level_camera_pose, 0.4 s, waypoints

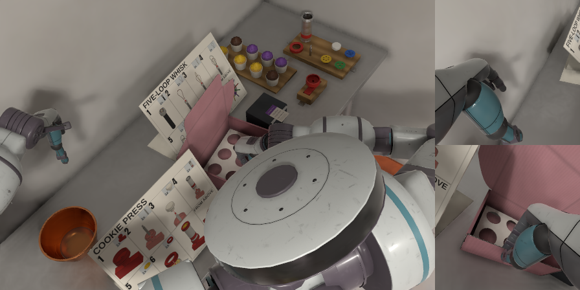R -21 1279 822, 0 100 1, -78 -1 63, 0, tips 21 49 153, 25 66 155, 9 55 83. L -560 996 752, 0 100 -1, 29 -1 -96, 60, tips 21 -3 153, 22 -113 155, 9 -54 93. Base. Camera 2159, -8 81 58, 99 10 0
R495820456500600501422499563000t500500500i500500500m500500500 L360749438500600499529499404060t500500500i500500500m500500500 B500500500

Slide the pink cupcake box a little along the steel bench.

R493820462500600501422499563000t501508497i501492497m500501496
